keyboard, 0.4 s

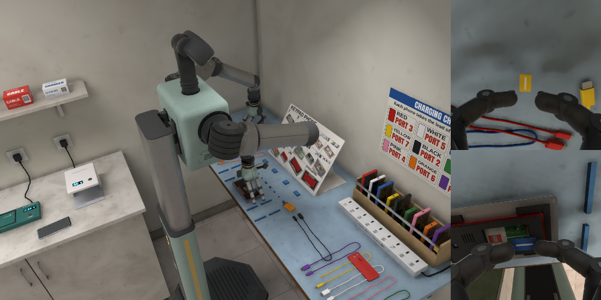R -2 1173 1277, 0 100 0, 38 0 -93, 19, tips 0 -20 129, 23 95 135, 0 16 131, -23 95 135. L 67 1188 1858, 1 100 2, 91 -2 41, 17, tips 0 18 129, 23 -102 129, 0 -16 130, -23 -103 129. Base. Camera 2066, -6 59 81, 99 10 0

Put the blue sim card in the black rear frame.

R> a9 f4 w3 q3 x4
